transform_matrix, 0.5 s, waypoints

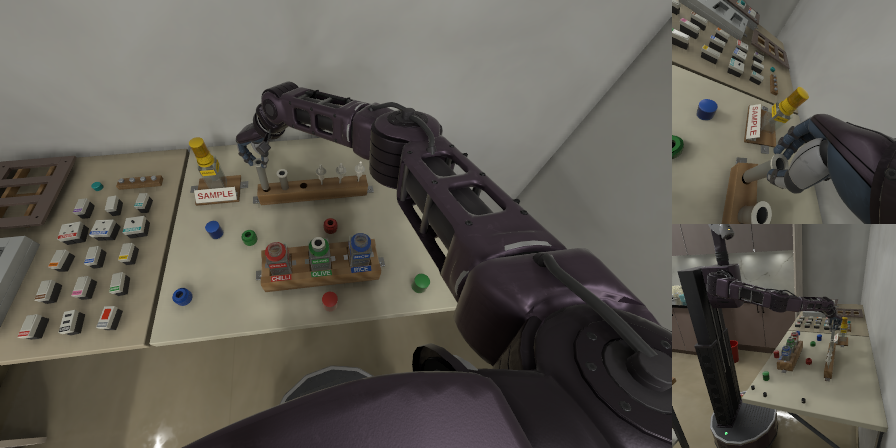R 652 -4 152, 0 0 -100, 68 73 0, 19, tips 13 22 105, 20 53 105, 5 56 106, -8 35 48, -18 34 43. Base. Head -19 58. Camera 118 -24 660, 51 -17 -84, -32 -95 0
matrix: -0.732 0.682 -0.004 0.652 0.682 0.732 -0.002 -0.004 0.001 -0.004 -1.000 0.152; gripper: 0.019; thumb: 0.013 0.022 0.105; index: 0.020 0.053 0.105; middle: 0.005 0.056 0.106; ring: -0.008 0.035 0.048; little: -0.018 0.034 0.043
base: 0.000 0.000 0.000
head: -0.325 1.004

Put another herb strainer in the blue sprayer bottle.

matrix: -0.982 0.188 0.002 0.559 0.188 0.982 0.006 0.000 -0.001 0.006 -1.000 0.219; gripper: 0.004; thumb: 0.014 0.040 0.099; index: 0.019 0.046 0.103; middle: 0.005 0.045 0.102; ring: -0.009 0.036 0.047; little: -0.018 0.035 0.043
head: -0.323 1.005
